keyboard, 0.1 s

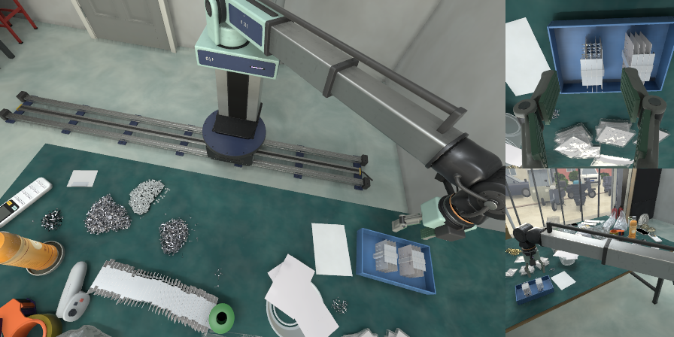R 432 536 151, 0 100 0, 97 0 -25, 60. Base. Camera 693, 6 86 50, 100 -7 0

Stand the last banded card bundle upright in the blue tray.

esc
